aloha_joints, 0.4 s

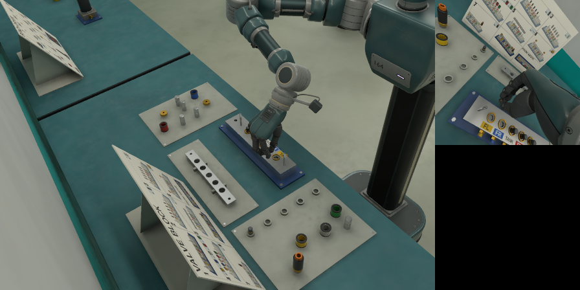R joints 99 41 -107 126 -129 73 -90, 489 -49 900, 1 0 -100, 100 6 1, 4, tips 15 35 124, 24 52 126, 7 55 125, -11 43 58, -22 41 52. Torso joints 630. Base. Camera 957 577 1733, -31 -63 -71, -84 54 -11
[1.736, 0.724, -1.876, 2.192, -2.259, 1.278, -1.573, 0.04, 0.015, 0.035, 0.124, 0.024, 0.052, 0.126, 0.007, 0.055, 0.125, -0.011, 0.043, 0.058, -0.022, 0.041, 0.052, 0.630, 0.000, 0.000, 0.000]

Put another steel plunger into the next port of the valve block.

[1.751, 0.864, -1.893, 2.330, -2.278, 1.330, -1.545, 0.00, 0.015, 0.041, 0.122, 0.023, 0.049, 0.124, 0.006, 0.052, 0.124, -0.011, 0.043, 0.058, -0.022, 0.041, 0.052, 0.630, 0.000, 0.000, 0.000]
